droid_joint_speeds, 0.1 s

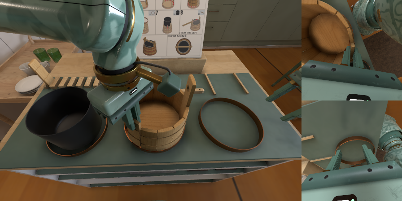R joints 54 92 -33 115 145 -105 147, 408 -395 103, 0 33 -94, -100 0 0, 60. L joints 125 23 -91 123 146 -97 -1, 349 33 150, -11 -6 -99, -78 63 5, 9. Torso joints 205. Base. Camera 203 -3 411, 62 -2 -78, -3 -100 0

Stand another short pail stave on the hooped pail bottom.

[0.00, 0.00, 0.00, 0.00, 0.00, 0.00, 0.00, 0.46, -0.05, 0.00, -0.02, 0.02, -0.07, 0.02, 0.00, 1.00, 0.000, 0.000, 0.000, 0.00]
